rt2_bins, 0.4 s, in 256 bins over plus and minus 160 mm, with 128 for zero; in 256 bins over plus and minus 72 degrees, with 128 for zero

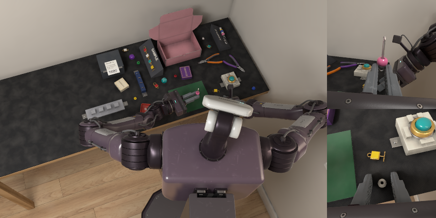R 534 -157 17, 65 14 -74, 21 -98 0, 32. L 482 -15 142, 42 -91 4, -91 -42 0, 11. Base. Camera -279 158 1521, 45 -1 -90, 1 -100 2

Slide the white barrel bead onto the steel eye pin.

0 128 128 128 128 128 128 191 128 128 128 128 128 128 255 128 128 128
